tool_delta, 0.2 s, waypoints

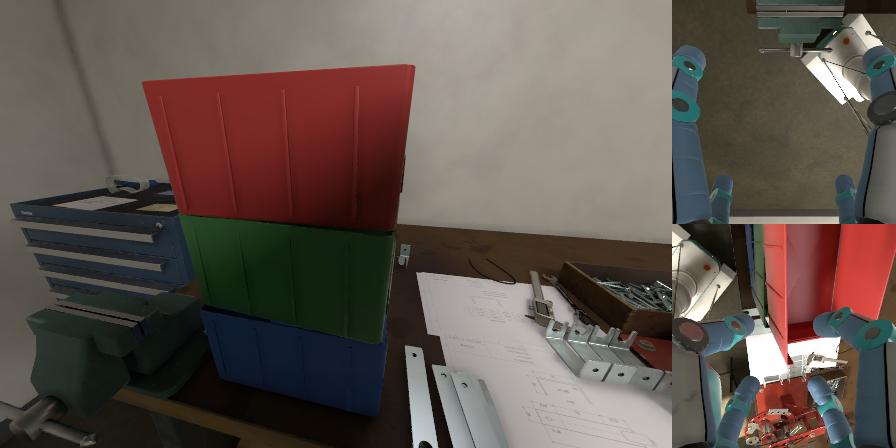R -41 -150 170, 6 96 29, 85 -20 49, 59, tips 0 -36 123, 36 0 123, 0 36 123, -36 0 123. L -345 -31 162, 0 100 0, 85 0 53, 126, tips 0 73 123, 73 0 123, 0 -73 123, -73 0 123. Head -32 20. Camera 326, 0 34 94, 100 0 0

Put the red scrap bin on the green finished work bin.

done
